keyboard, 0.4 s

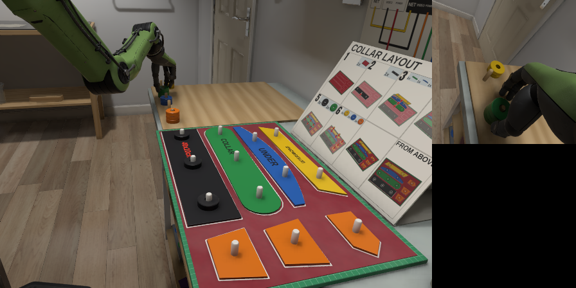R -182 348 1139, 0 100 0, 43 0 90, 48, tips 15 15 124, 24 78 125, 6 78 125, -10 40 66. Base. Camera 397, 2 45 89, 100 -3 0

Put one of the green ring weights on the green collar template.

> f1 s1 x8 thumb 0 5 0 index 0 -5 0 middle 0 -5 0
